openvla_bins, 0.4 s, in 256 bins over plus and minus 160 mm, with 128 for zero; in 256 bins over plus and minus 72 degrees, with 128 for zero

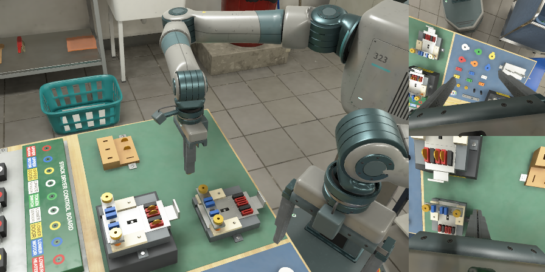R -41 88 1037, -3 80 59, -37 -56 74, 1. L 183 205 617, -5 75 66, 74 47 -48, 128. Base. Camera 845, 5 -75 -66

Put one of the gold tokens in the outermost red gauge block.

201 158 96 123 130 126 0 128 128 128 128 128 128 255 128 128 128
